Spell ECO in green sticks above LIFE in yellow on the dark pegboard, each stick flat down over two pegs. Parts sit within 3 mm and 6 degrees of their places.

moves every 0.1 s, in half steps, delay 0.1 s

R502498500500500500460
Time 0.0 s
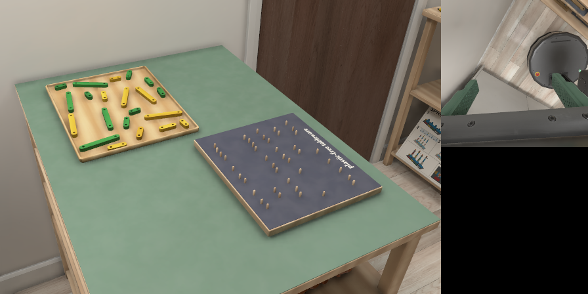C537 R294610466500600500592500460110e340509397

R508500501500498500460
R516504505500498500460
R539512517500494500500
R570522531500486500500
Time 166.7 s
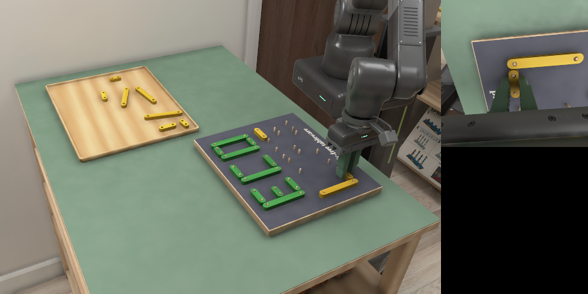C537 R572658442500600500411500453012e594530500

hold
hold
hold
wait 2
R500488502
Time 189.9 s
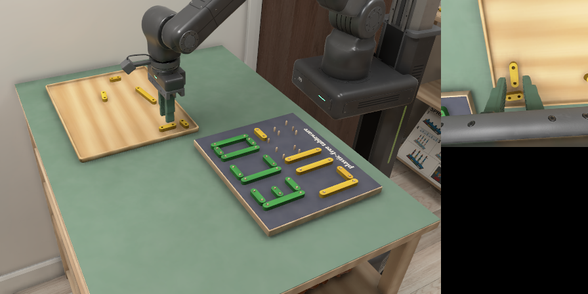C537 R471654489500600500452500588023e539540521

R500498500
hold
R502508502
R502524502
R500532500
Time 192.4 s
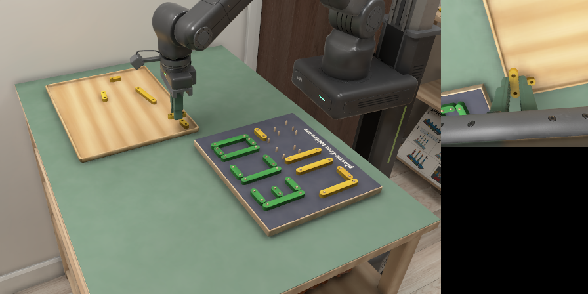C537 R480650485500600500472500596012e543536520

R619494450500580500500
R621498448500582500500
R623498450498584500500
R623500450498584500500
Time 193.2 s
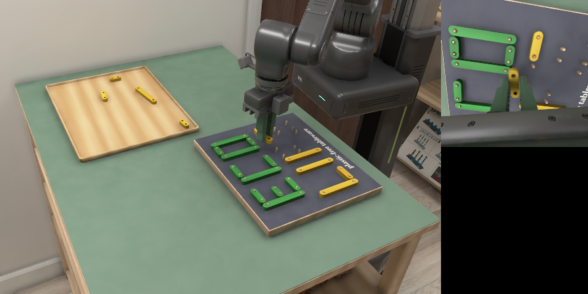C537 R531650462500600501579500561012e572526513

R533516490498524500500
R512510497
R504502500500504500500
R500498502
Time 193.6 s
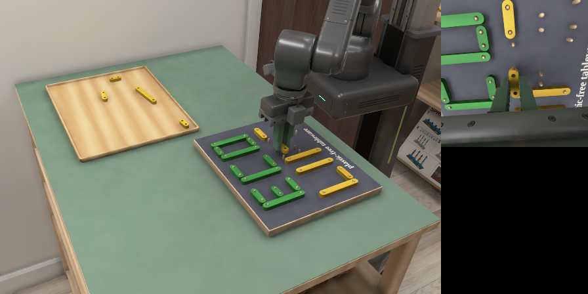C537 R538653459500600500588500547012e577526510

hold
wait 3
R498498504
hold
hold
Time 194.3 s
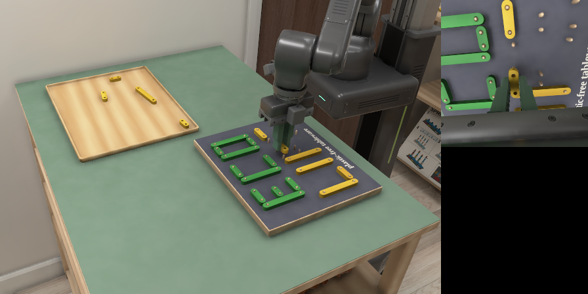C537 R538653459499600500589500546012e577526510

hold
R502504502
R502510502
R502514502
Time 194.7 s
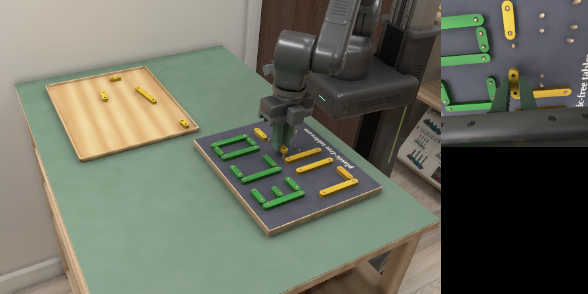C537 R538653459499600500589500546012e577527510

R502514502
R500516502
R500514502
R500508502
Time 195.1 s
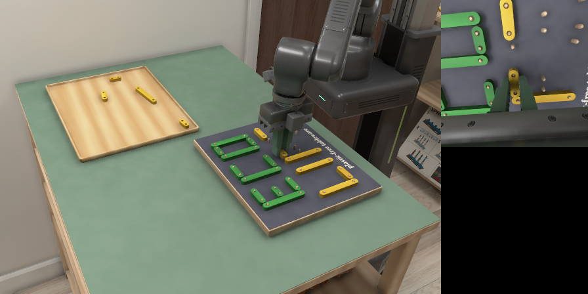C537 R538657459499600500589500546012e576528507

hold
hold
R500500502500498500511
hold
R500500502500500500500
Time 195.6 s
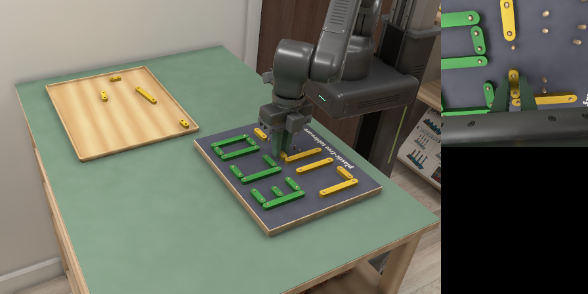C537 R538658459500600500588500547012e575529507

hold
hold
hold
R502488502
R502470502
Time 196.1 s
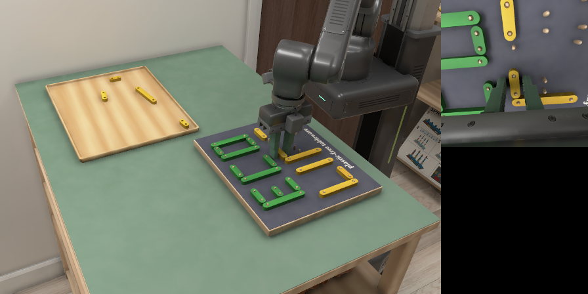C537 R538658459500600500588500547023e575529507

R496462506
R489470511
R467480522500498500500
R438484538500496500500
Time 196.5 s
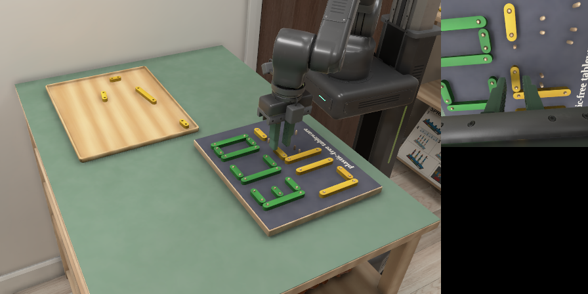C537 R537652460500600500588500547023e576526511

R413490554500496500500
R400494561500496500500
R396498563500494500500
R396498565500494500500
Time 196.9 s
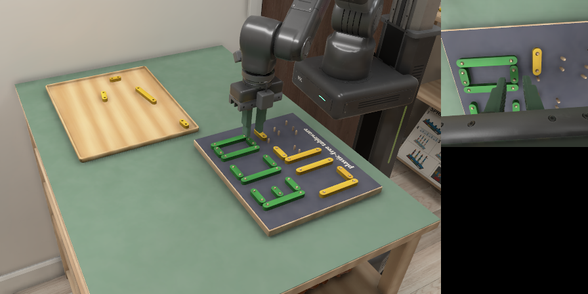C537 R519650470500600500587500550023e567526516

R396498565500494500500
R396500565500494502500
R400504561500496502500
R408508556500496502500
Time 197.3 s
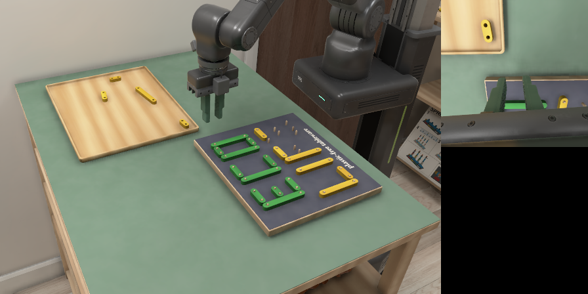C537 R496650484500600500584500554023e554529521

R431514545500496500500
R460516527
R483514511
R496506504
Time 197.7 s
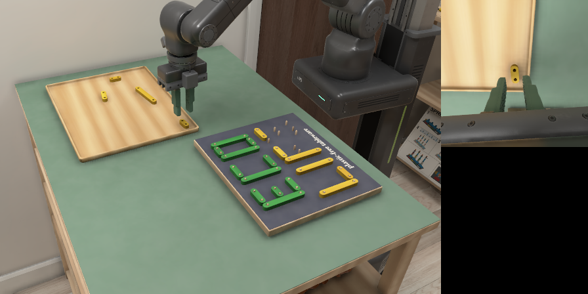C537 R480653493501600500583500556023e544534524

R500500502
hold
hold
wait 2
R504498500
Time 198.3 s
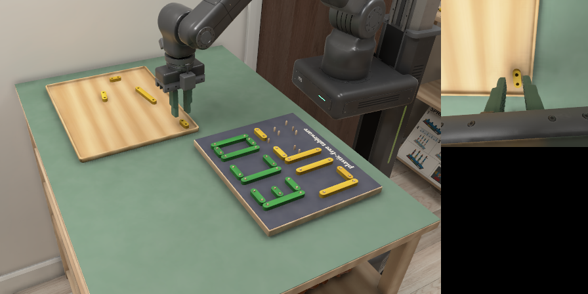C537 R479654494500600500583500556023e543534524

hold
hold
hold
R502516502
R502532502
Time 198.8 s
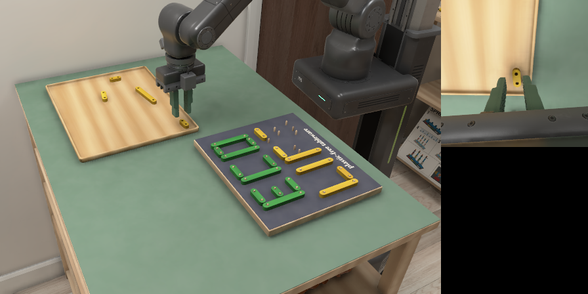C537 R480654494500600500583500556023e543534524

R500534500
R500528500
R502516502
hold
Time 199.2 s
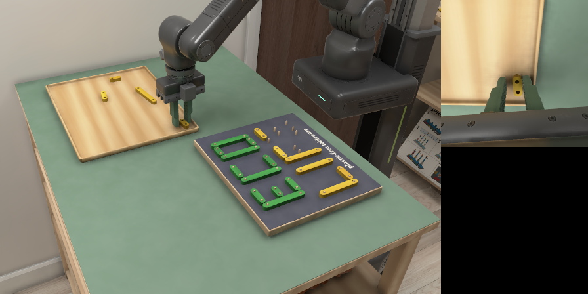C537 R480661494500600500583500556023e540538521

hold
R500498502500498502476
hold
R502498500500500500500
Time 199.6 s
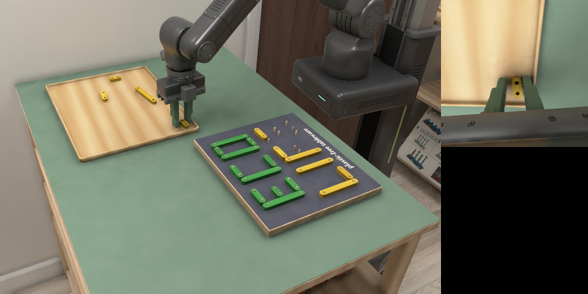C537 R480661494500600500583500556023e540538521

hold
hold
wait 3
R500478502
R502458502
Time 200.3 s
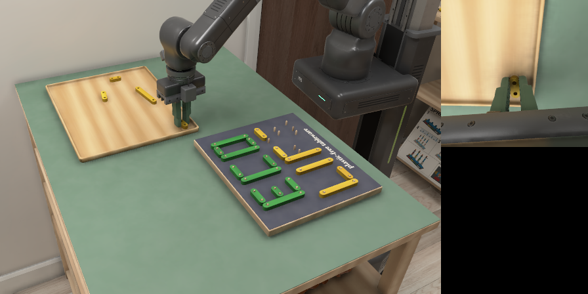C537 R480661494500600500583500556013e540538521

R512452499
R528458492500502500500
R557466476
R590474462500504500500
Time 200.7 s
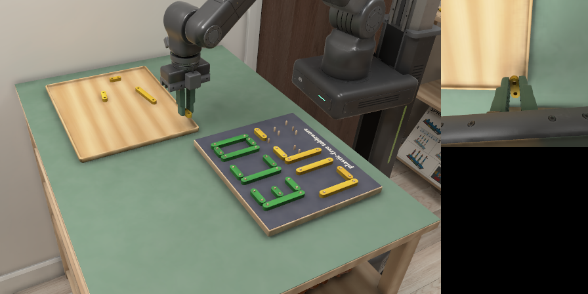C537 R484651492499600500583501555013e545533524

R611484452500506500500
R621492450500506498500
R623498450500506498500
R623500448500506500500
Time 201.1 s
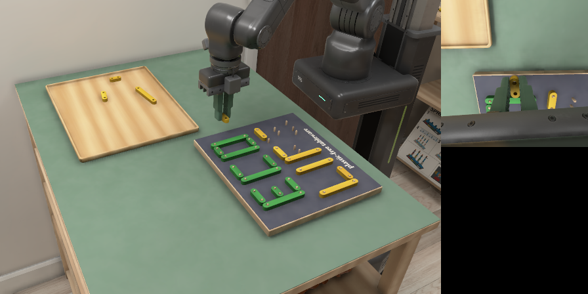C537 R508649481500600500585500552013e560526521

R623500448500506500500
R621500450498504498500
R613506454498504498500
R599510459500504498500
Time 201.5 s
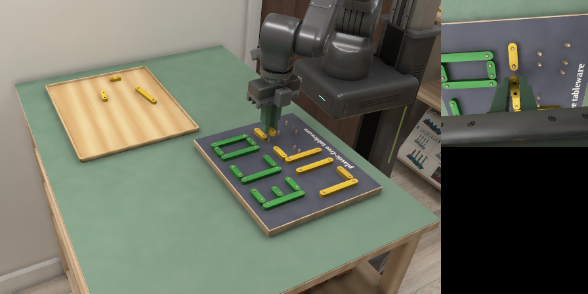C537 R535649470499600500587500549013e574522517

R566514473500504498500
R533516488
R512510497
R504502500
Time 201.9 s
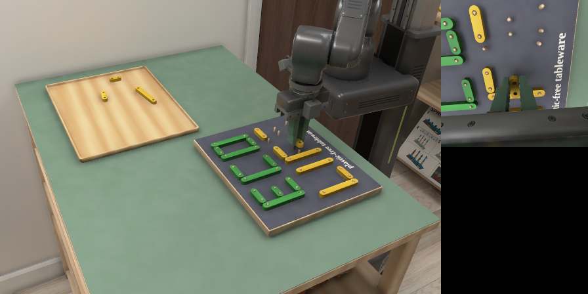C537 R548653464500600500588500547013e582523513

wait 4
R498500502
hold
hold
hold
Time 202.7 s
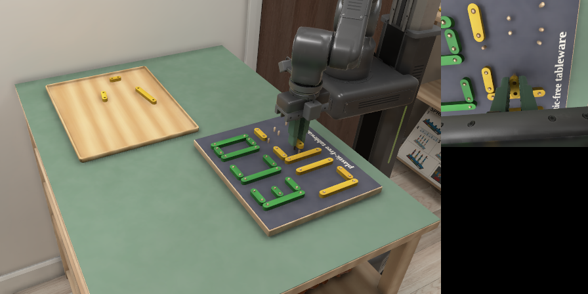C537 R548653464500600500588500547013e582523513

R500502502
R500508502
R500512504
R500514504
R500516502
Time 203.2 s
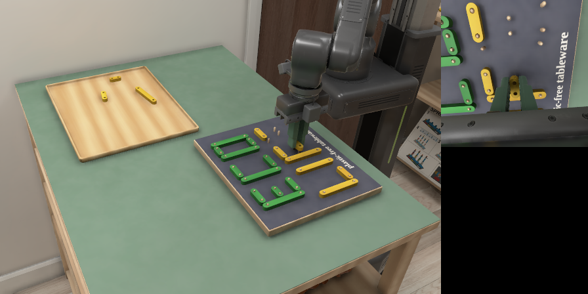C537 R548655464500600500588500547013e581524512

R500516502
R500508502
hold
hold
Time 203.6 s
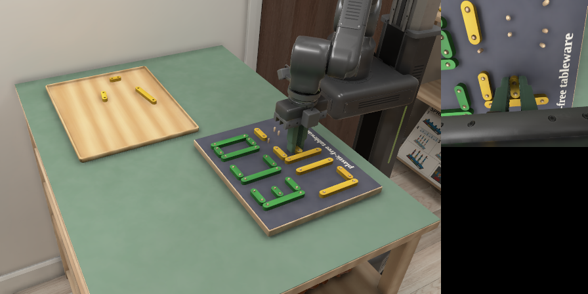C537 R548658464500600500588500547013e580525510

R500498502500500502511
hold
hold
R500500502
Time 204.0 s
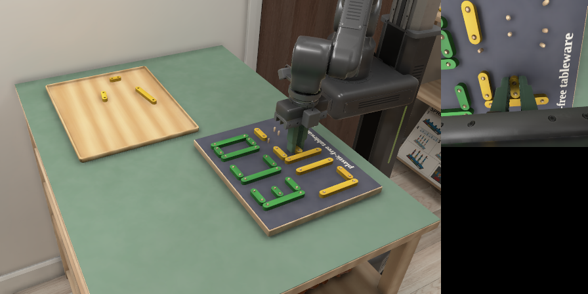C537 R548658464499600500588500547013e581525510

hold
hold
R500488502
R500470502
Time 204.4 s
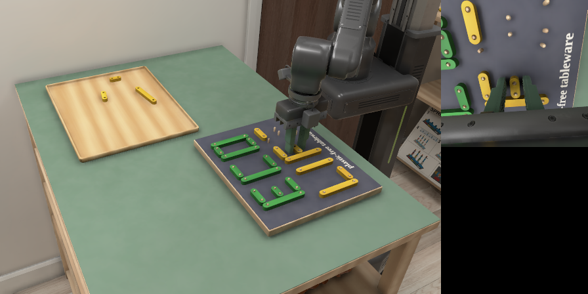C537 R547658464499600500588500547024e581525510

R496464506
R489472511
R469480522500498498500
R443484540500496500500
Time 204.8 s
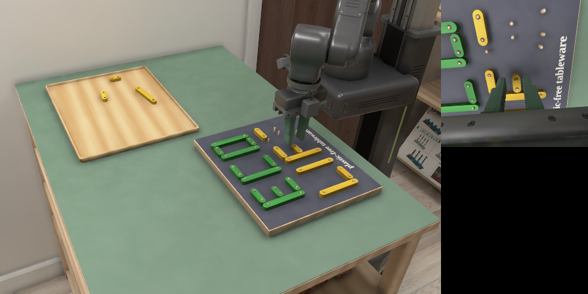C537 R545651466500600500588500547024e581522514

R420490558500496500500
R408494566500496500500
R404498569500496500500
R404498569500494500500
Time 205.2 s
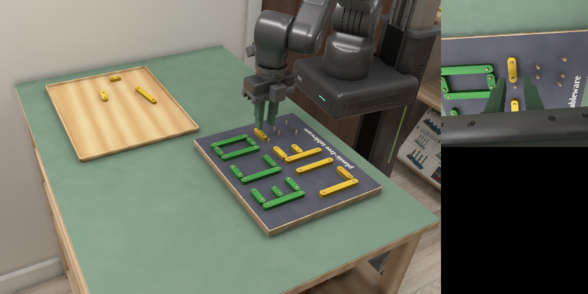C537 R527649478500600500587500550024e573521520

R402498569500494502500
R402498569500496502500
R404498569500496500500
R404500569500494500500
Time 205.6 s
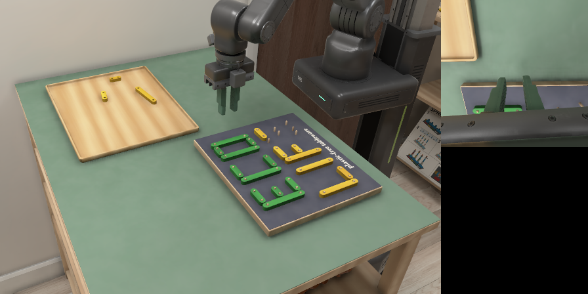C537 R506649493500600500585500553024e561523525

R404500569500494502500
R402498569500496502500
R404498569502496502500
R404498569502494502500
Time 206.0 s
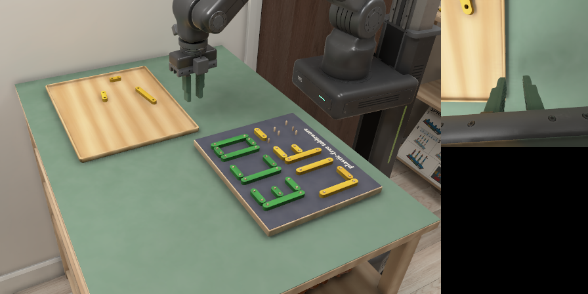C537 R484649508500600499583500556024e549527531

R404498569500494500500
R404500569500496500500
R408504564500496502500
R416508558500494502500
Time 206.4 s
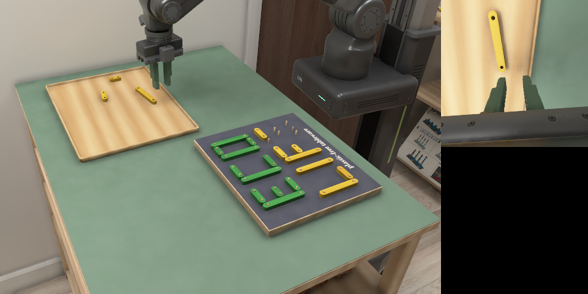C537 R462650523500600500580500560024e536533538

R437514544
R464518527
R485514513
hold
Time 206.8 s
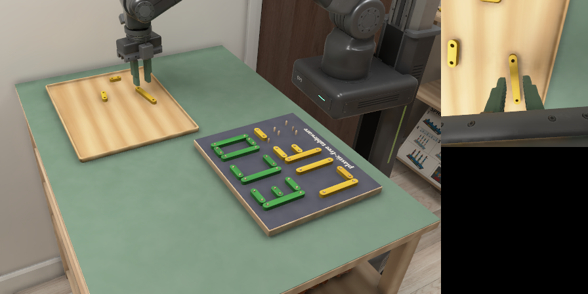C537 R450653531500600500579500561024e526541542

R502500500
hold
hold
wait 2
R504498498
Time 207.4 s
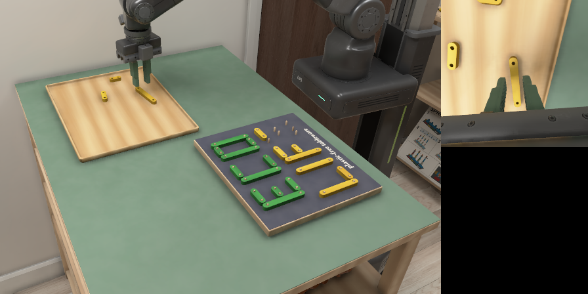C537 R450654531500600500579500561024e525541542

hold
hold
hold
R502516500
R502532500
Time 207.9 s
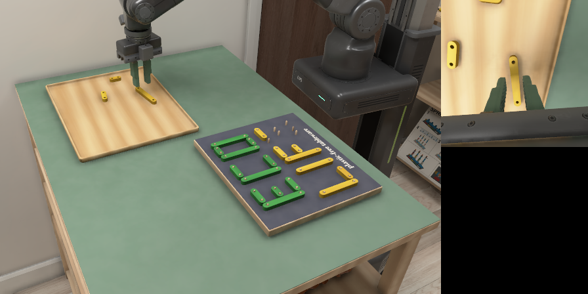C537 R450654531500600500579500561024e525541541

R502536502
R502526502
R502514500
R502504500
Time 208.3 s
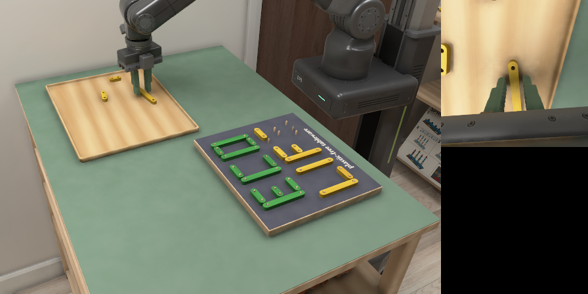C537 R450661531500600500579500561024e523544541

hold
R500498502500500500476
R500498500
hold
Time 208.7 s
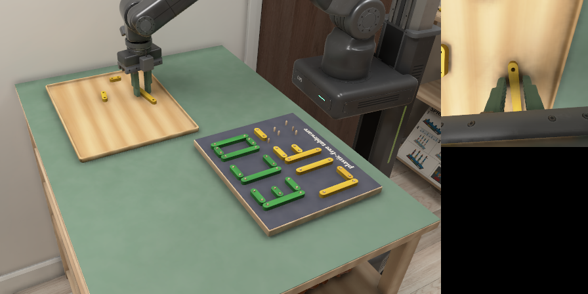C537 R450661531500600500579500561023e522545540

hold
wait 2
R502478502
R504458500500498500500
R512452495500496500500
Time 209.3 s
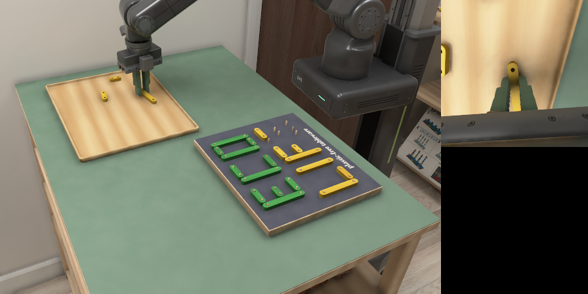C537 R450660531500600500579500561012e523544541

R521458487500492500500
R546464471500480500500
R573472455500468500500
R590484442500460500500
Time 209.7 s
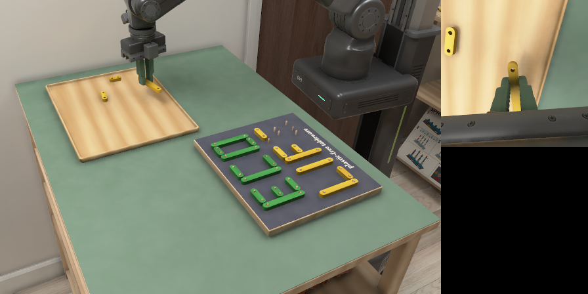C537 R455651528500600500573500568012e530537540

R598494437500456500500
R600498435500454500500
R600498437500454498500
R600498437500456498500
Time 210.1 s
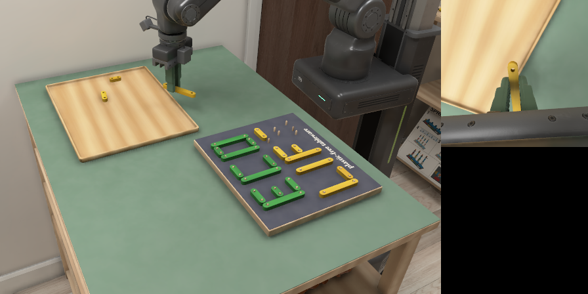C537 R476649514499600500548500588012e543529535

R600498437500456500500
R602500437500456500500
R600500437500456498500
R598498437500456498500
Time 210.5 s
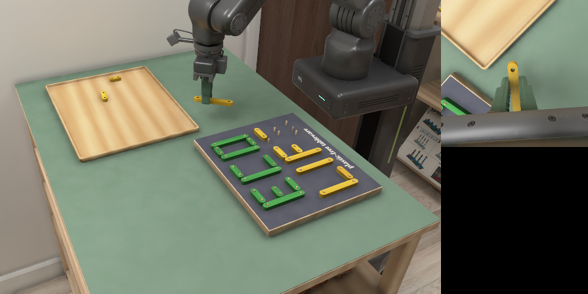C537 R498649500499600501515500599012e556524529

R600498437498454498500
R600500437498454500500
R598502439500456500500
R592506442500460498500
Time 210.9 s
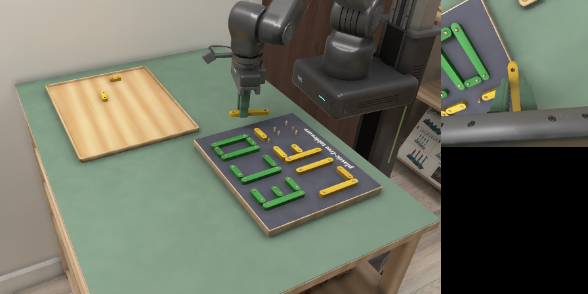C537 R520649485499600500480500598012e568521524

R581510450498464498500
R554514466498476498500
R527514484500488500500
R508510495
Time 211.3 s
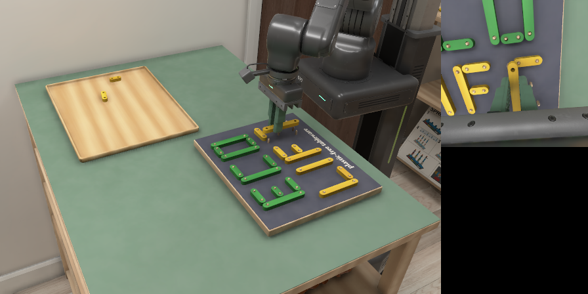C537 R537651474500600500455500589012e576521518

hold
hold
hold
hold
